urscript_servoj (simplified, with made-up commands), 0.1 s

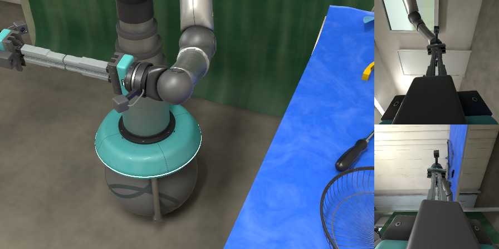R joints 92 38 -127 91 38 51 137, 419 41 208, -1 100 0, -11 0 -99, 6. L joints 25 13 8 86 102 -99 -151, 418 67 208, 0 -100 0, -11 0 -99, 6. Torso joints 185. Camera 1119 605 823, -68 -28 -68, -36 93 -2
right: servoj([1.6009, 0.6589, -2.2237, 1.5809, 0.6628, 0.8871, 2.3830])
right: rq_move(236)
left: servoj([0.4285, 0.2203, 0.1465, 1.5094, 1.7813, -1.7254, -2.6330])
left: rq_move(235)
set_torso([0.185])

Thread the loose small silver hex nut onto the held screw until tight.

right: servoj([1.6136, 0.6403, -2.2570, 1.5702, 0.6938, 0.9029, 2.5281])
right: rq_move(255)
left: servoj([0.4257, 0.2164, 0.1486, 1.5007, 1.7770, -1.7283, -2.8173])
left: rq_move(254)
set_torso([0.188])
